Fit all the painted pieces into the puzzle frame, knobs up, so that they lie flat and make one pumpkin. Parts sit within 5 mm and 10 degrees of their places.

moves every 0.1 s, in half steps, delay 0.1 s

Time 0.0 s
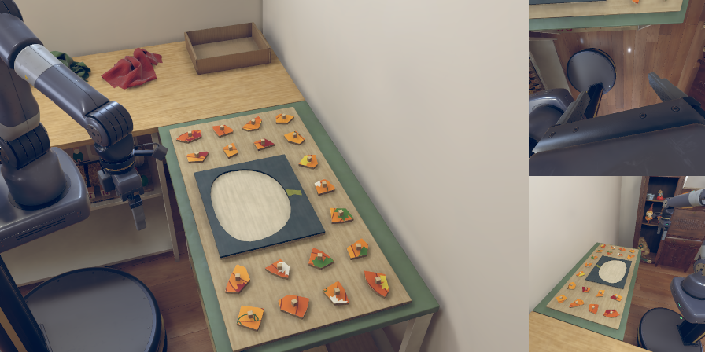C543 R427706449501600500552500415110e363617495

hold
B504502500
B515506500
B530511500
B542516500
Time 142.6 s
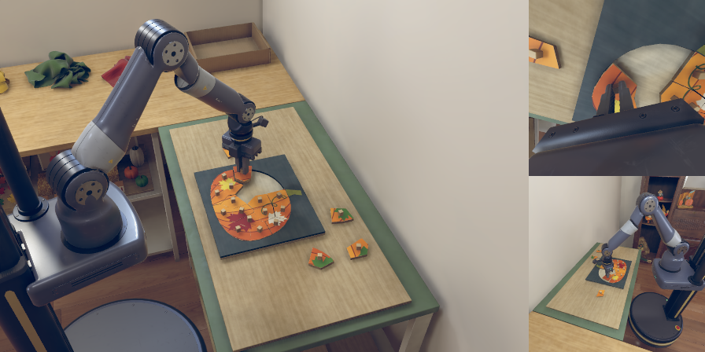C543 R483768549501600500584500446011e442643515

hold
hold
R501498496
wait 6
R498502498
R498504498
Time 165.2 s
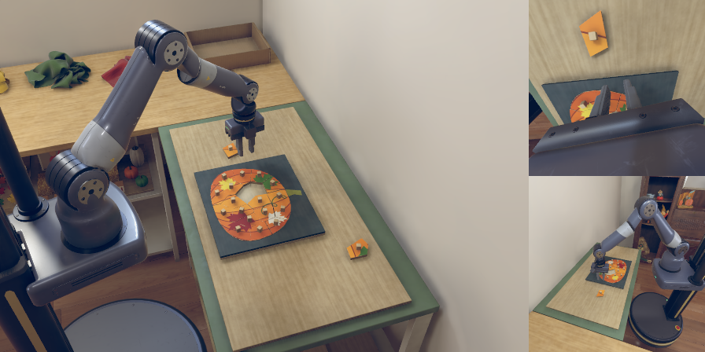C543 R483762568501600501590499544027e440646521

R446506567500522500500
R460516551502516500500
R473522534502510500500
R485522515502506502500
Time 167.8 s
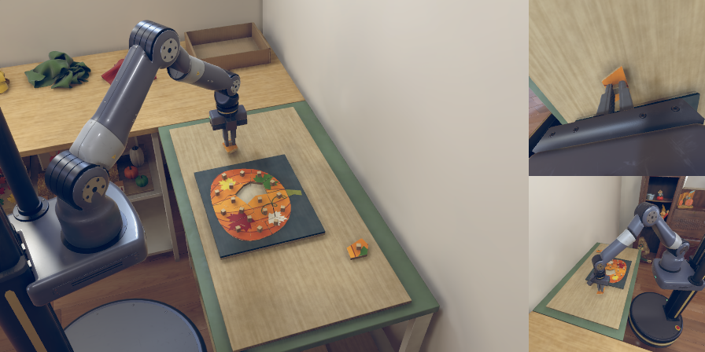C543 R472764581501600501595499530011e434649529

R516472426500488500500
R522488404500484500500
R525496389500482500500
R526498385500480500500
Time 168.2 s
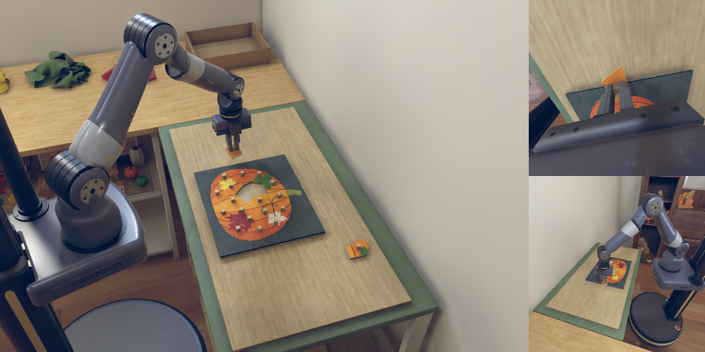C543 R476761562500600501592499540011e436641519

R528498383500480500500
R527498389498482500500
R523502399498484500500
R518508414498484500500
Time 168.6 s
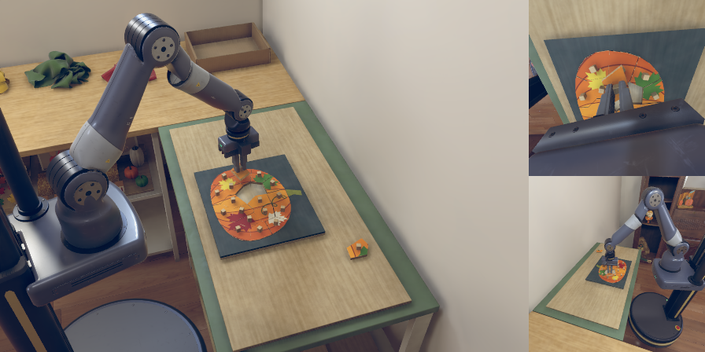C543 R483761539500600501585499552011e439636507

R514518438500488500500
R510526459500494500500
R504528476
R502522490498498500500
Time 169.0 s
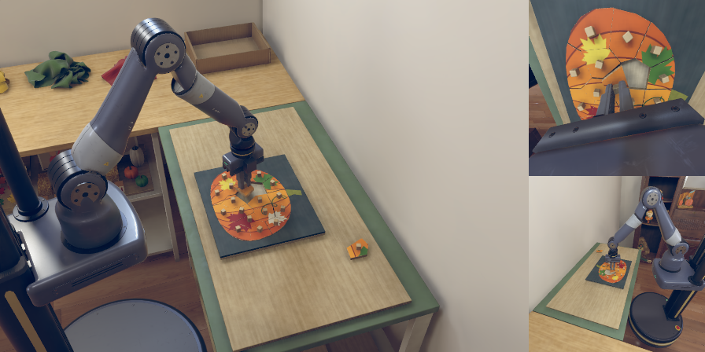C543 R485765529500600501582499557011e443637503

R500512498
hold
R498498498
R498498498
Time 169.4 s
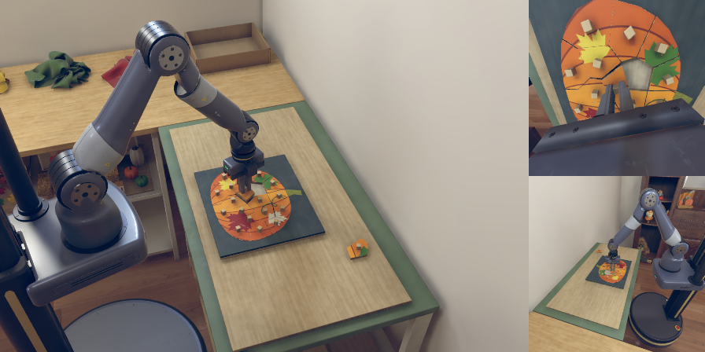C543 R485768529500600500582500558011e445638504

hold
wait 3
R498500500502498500500
R500504500502496500500
R500508498
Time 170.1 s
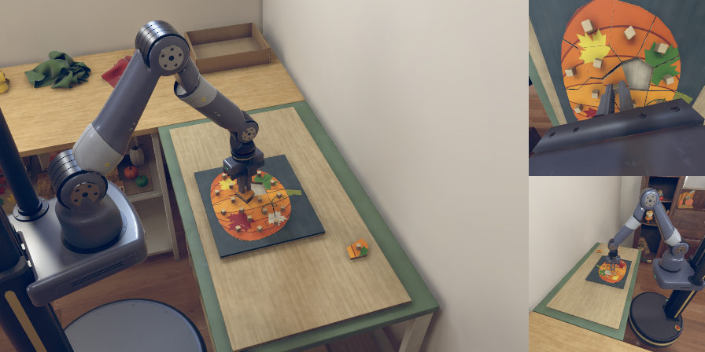C543 R485768529500600501581499559011e445639504

R500510498
R498508498
R496508497
R496506497
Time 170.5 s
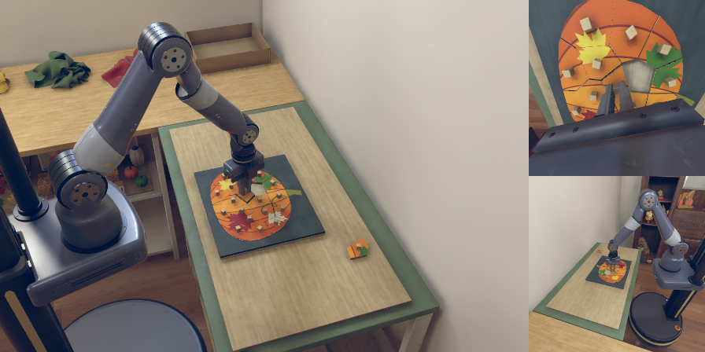C543 R485770528500600501581499559011e446640504

R498504500
R498502500
hold
hold
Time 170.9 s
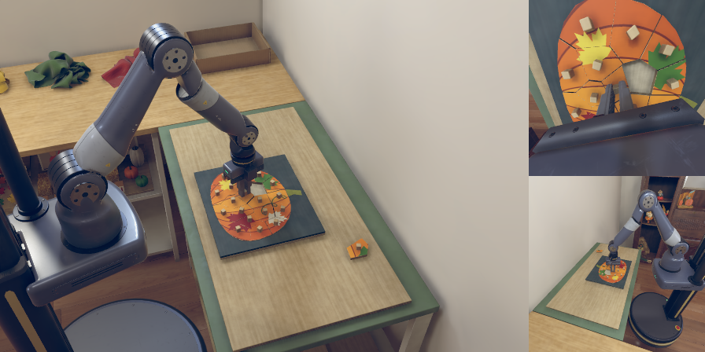C543 R485771528500600501581499559011e446640505

hold
R500500498500500500516
hold
hold
hold
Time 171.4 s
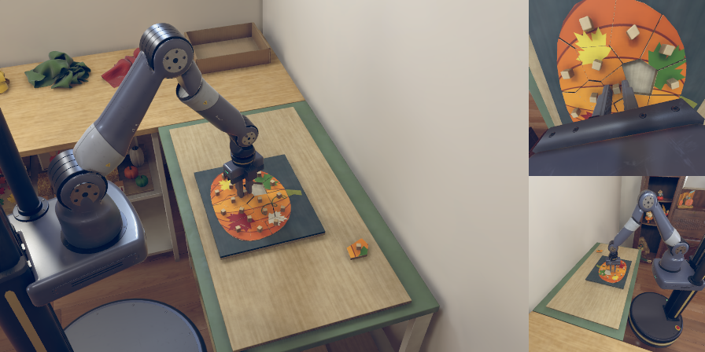C543 R485771528500600501581499559027e446640505

R498496500
R498478498
R503462496500504500500
R517458487502516500500
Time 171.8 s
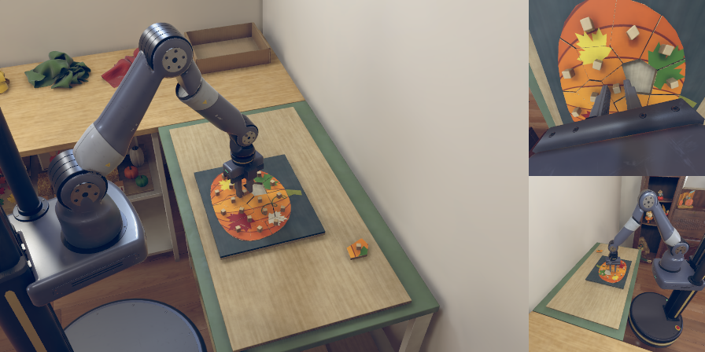C543 R485768528500600501581499559027e444638503

R531468477502528500500
R552480463502544500500
R572492453504558503500
R586498443506570503500
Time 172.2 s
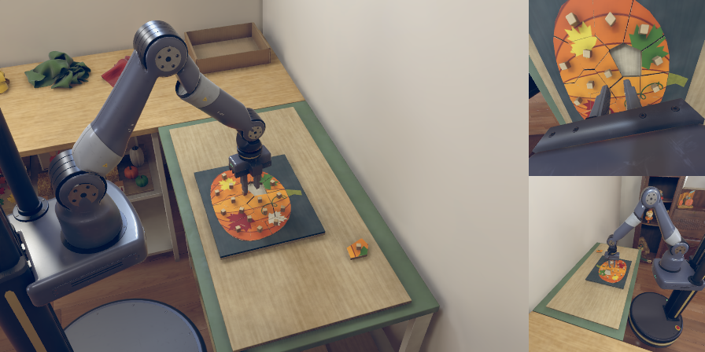C543 R494762522500600503593499536027e448638497

R591500440506576501500
R591500438504578499500
R594500436504580499500
R593498438505578497500
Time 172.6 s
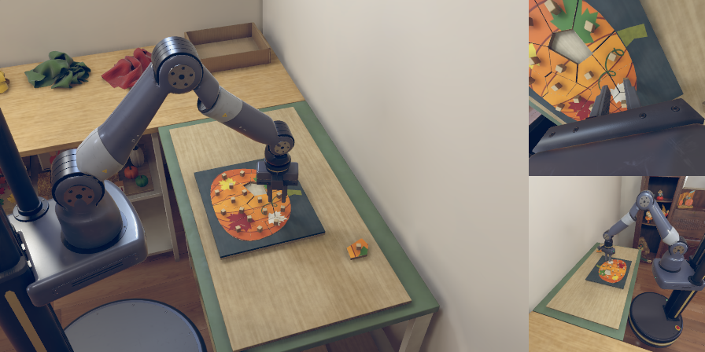C543 R514762510501600507598500480027e457644489

R593498438505578497500
R591498438503578496500
R593500438503578496500
R591498440503578494500
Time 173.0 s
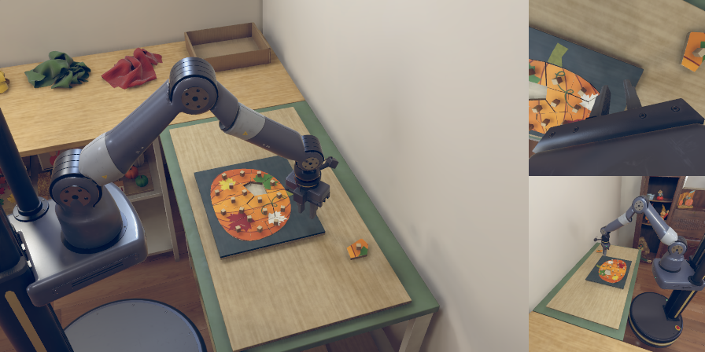C543 R534762496507599507570500429027e465653481

R591498438503578494500
R587498441501574494500
R579502448501568494500
R563510459501554496500
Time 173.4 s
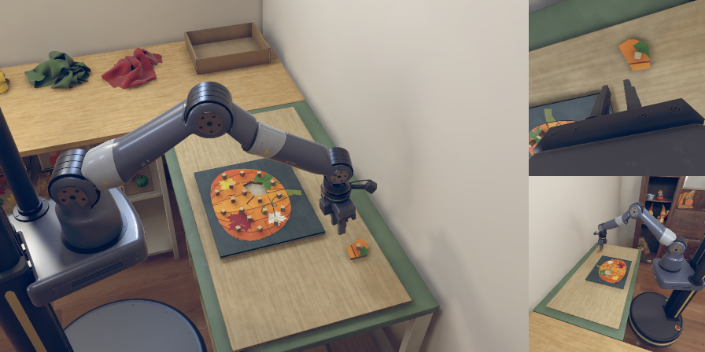C543 R554762484513599504521501402027e473665476

R545518468501540496500
R526520483498524498500
R512518492498512498500
R505510497
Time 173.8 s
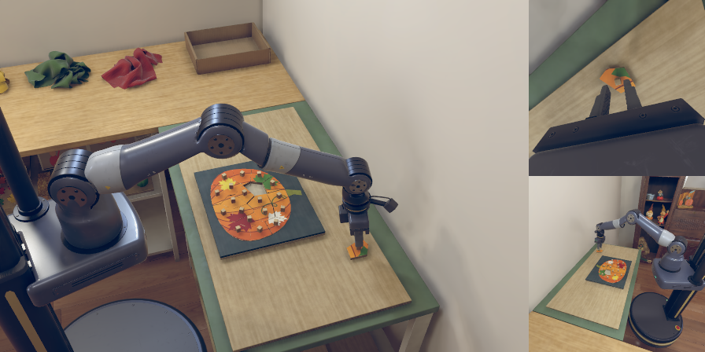C543 R563766478515599500495501400027e477674475

hold
R498498500
hold
hold
hold
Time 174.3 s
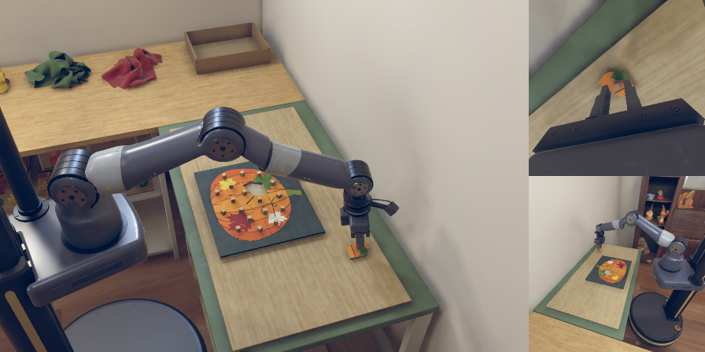C543 R563767478516599500495501400027e477675475

hold
R498498502
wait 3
R498510500
R498522500
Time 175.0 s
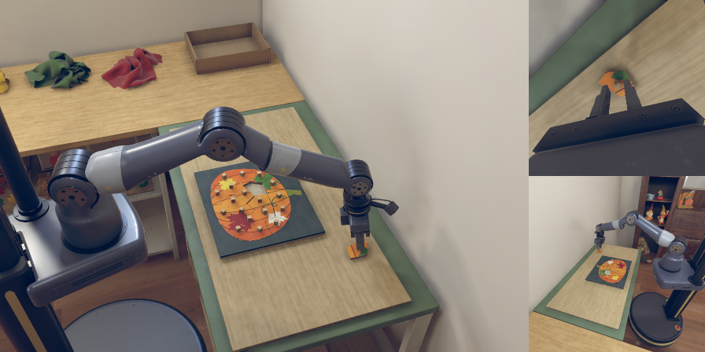C543 R563767478516599500495501400027e477674475

R498524500
R498516500
hold
hold
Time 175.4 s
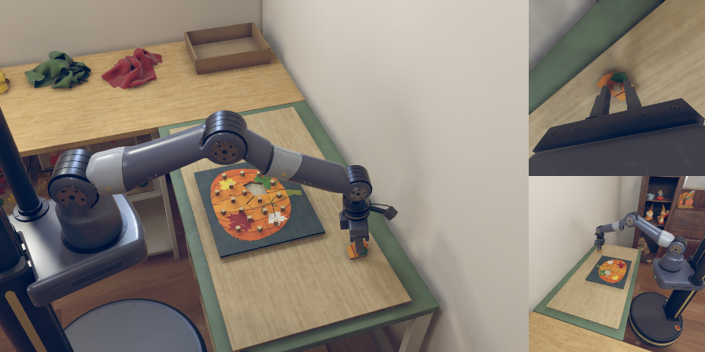C543 R563772478516599500495501400027e478677475

hold
R498498500500500500473
hold
hold
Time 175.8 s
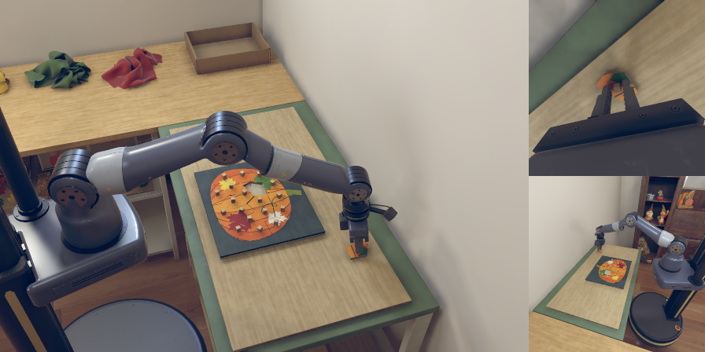C543 R563772478516599500495501400014e478677475

hold
hold
hold
R498484502
R495456503500498500500
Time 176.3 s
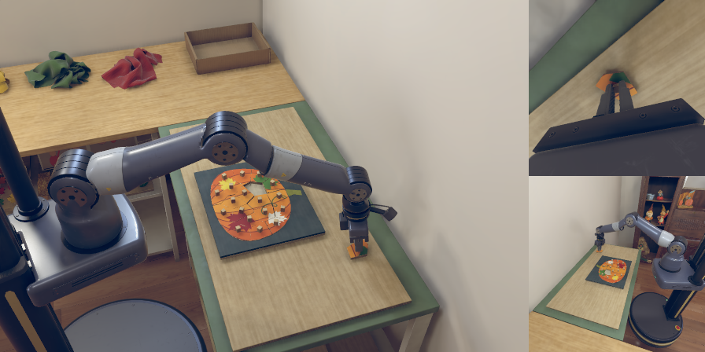C543 R563772478515599500495501400011e478677475

R484440511500490500500
R467444524500480500500
R447462543500466500500
R425480561500452500500
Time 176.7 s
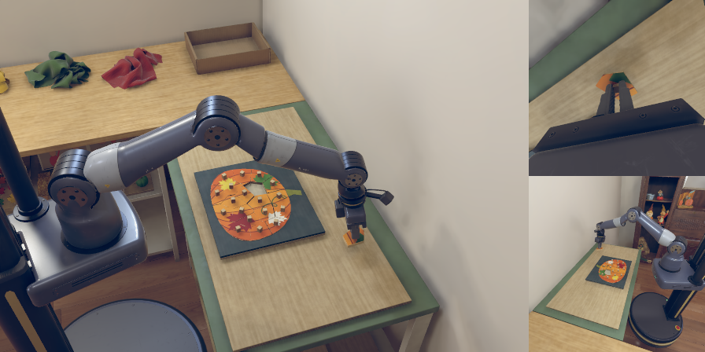C543 R557761483516599502509500400011e472664477

R409492572500442500500
R401498579502436500500
R399498583502434502500
R397498582500434502500
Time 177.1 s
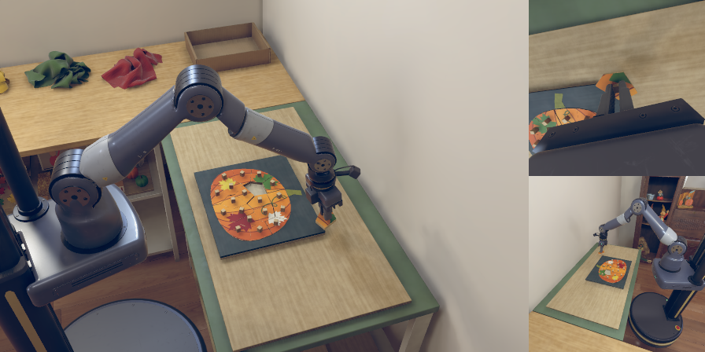C543 R539760498514599508548500412011e465653482

R396498584500432500500
R396498584500432500500
R399498583500432500500
R399498581502434500500
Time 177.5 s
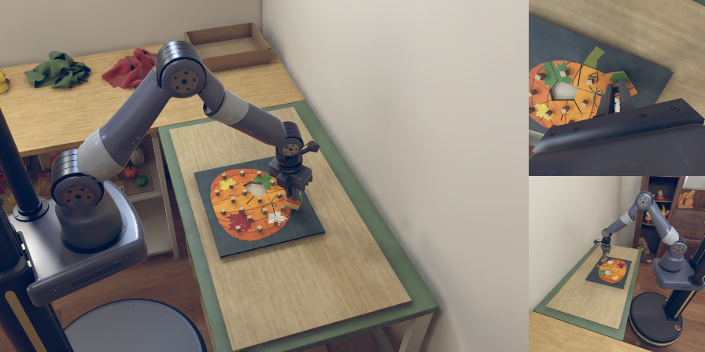C543 R517760516509599513584499446011e455643490

R407500574502440502500
R418504566500446502500
R437514551500456500500
R455524534502470500500
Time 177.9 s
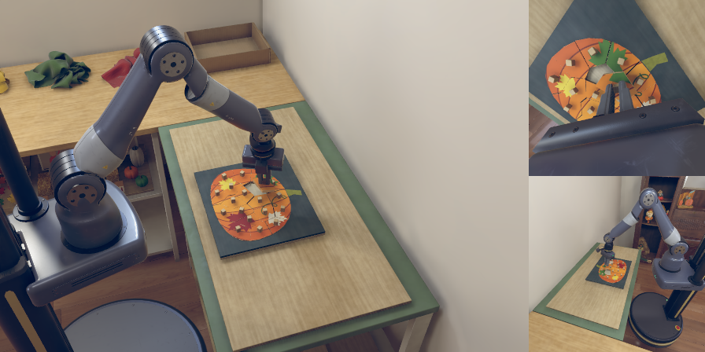C543 R497762533502599515600499490011e447638499

R474528519502484500500
R486526510500492500500
R495516503
hold
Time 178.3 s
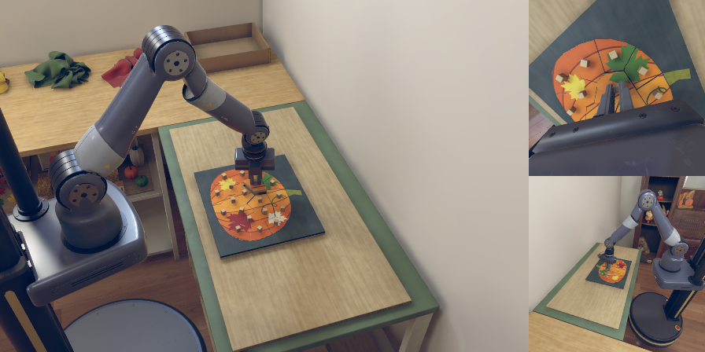C543 R493767536501599516600499498011e448641502

R500500498
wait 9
R498502498
R499504496500502500500
R501508496
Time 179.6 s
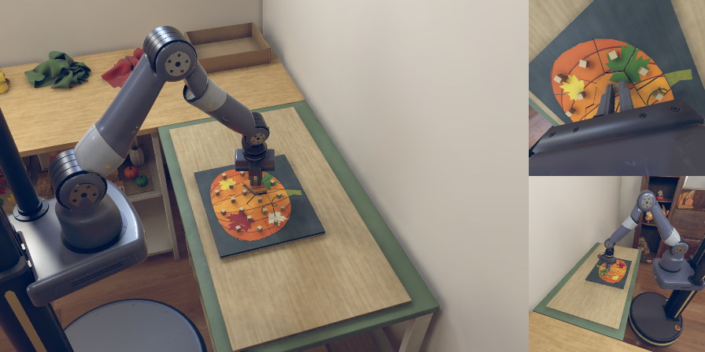C543 R493767536501599516600499498011e448641502

R500510498
R500510500
R498508500
R498506500
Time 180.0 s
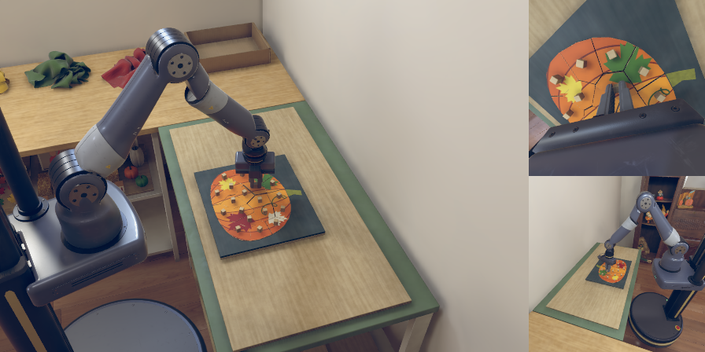C543 R493770535501599516600499497011e450643503

R498504498
hold
hold
hold
R498502498500500500516
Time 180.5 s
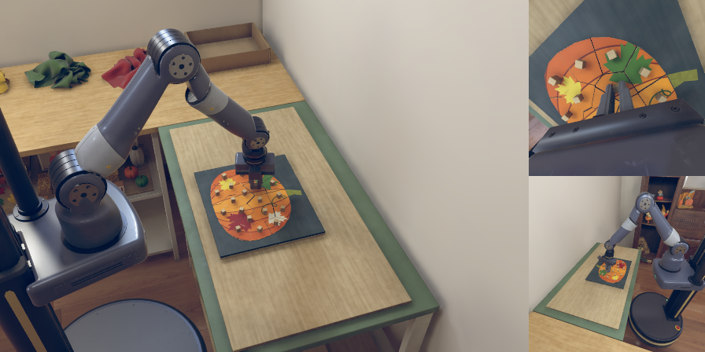C543 R493770535501599516600499497011e450643503

hold
hold
hold
R500486500
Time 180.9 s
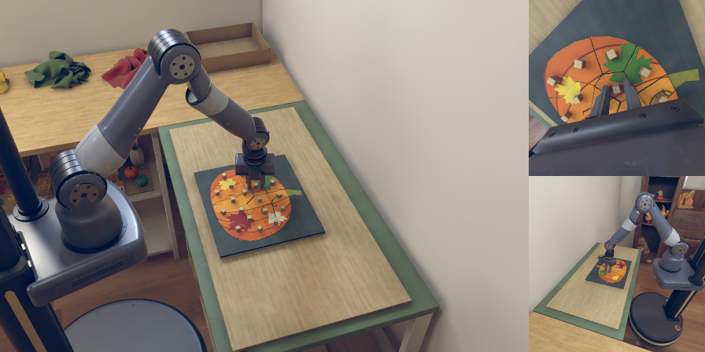C543 R493771535501599516600500497027e450643503

R500466500
R498460500
R498468500
R498482500
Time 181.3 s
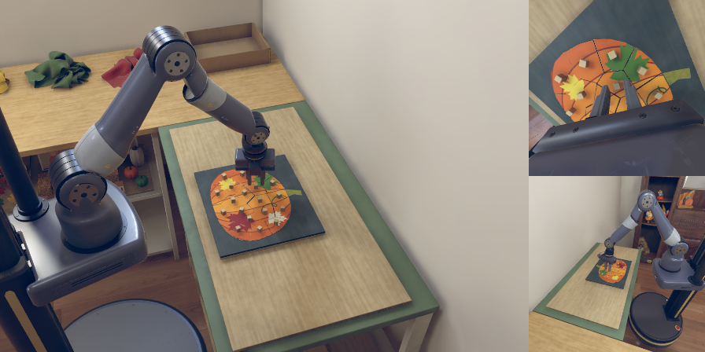C543 R493765535501599516600499497027e447639501

hold
hold
hold
R497468504500500500540
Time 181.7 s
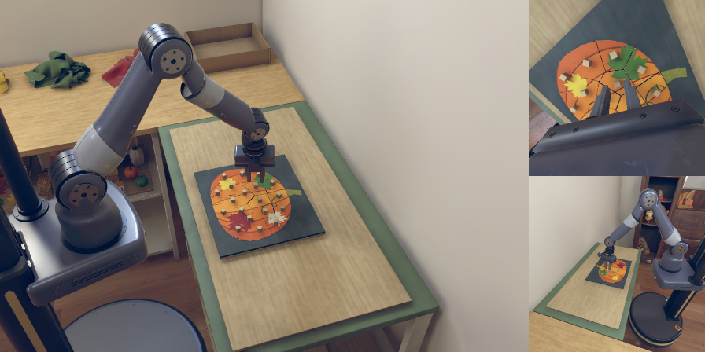C543 R493763536501599516600500497027e446639501

R495438515498500500540
R489428539494500499540
R484436562492500500540
R480446586487500502540
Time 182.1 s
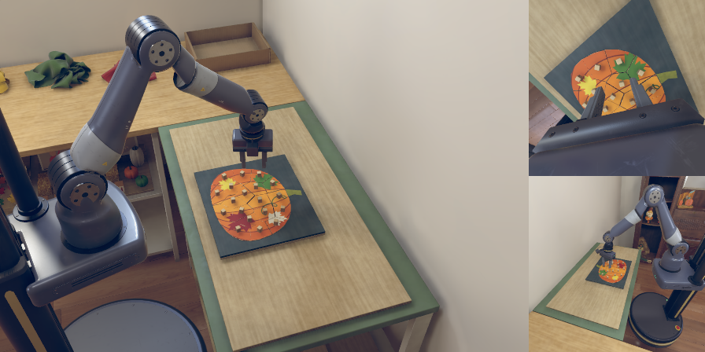C543 R491751542501599513600499497052e441634501

R477456599485500501540
R478474592488500500534
R482486574490500500500
R489494545494500501500
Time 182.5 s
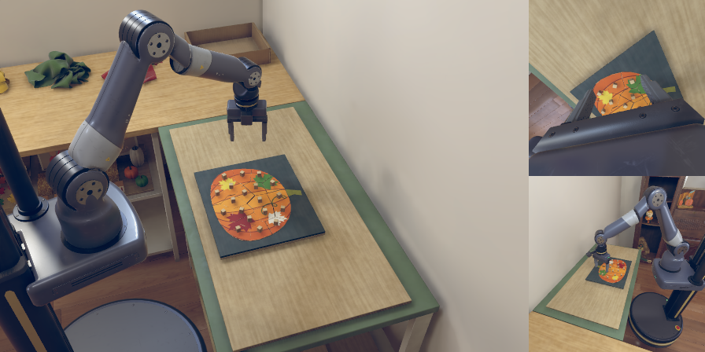C543 R486743563500600502600500497093e435637513

R494498521
hold
R498498500
R500500498500500500500
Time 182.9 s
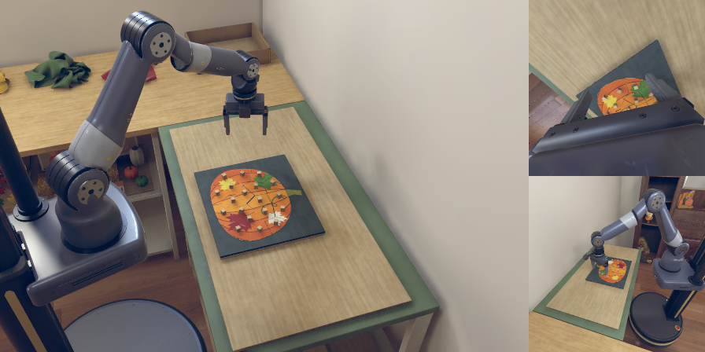C543 R486743566500600501600500497100e435638515

hold
hold
R498498498
hold
hold
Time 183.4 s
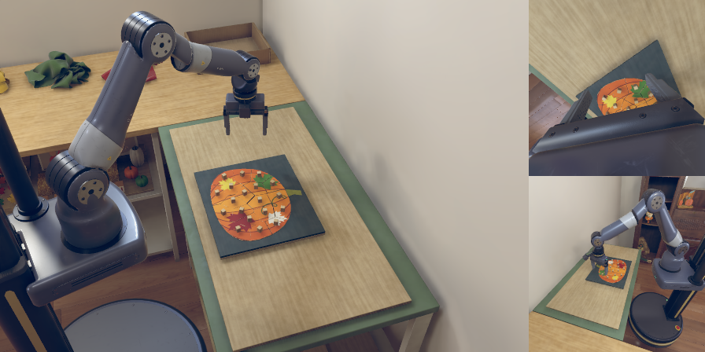C543 R486743566500600501600500497100e435638516

hold
hold
hold
hold
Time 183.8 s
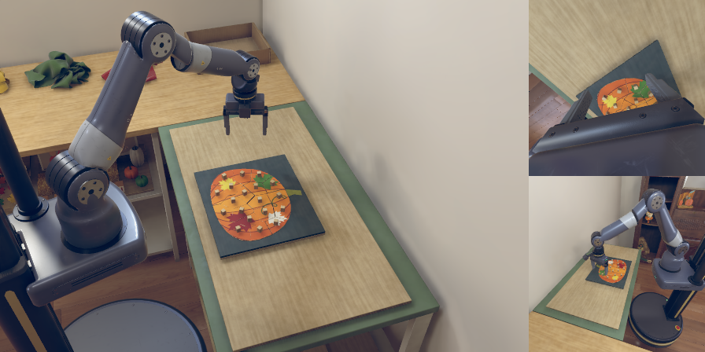C543 R486743566500600501600500497100e435638516

done
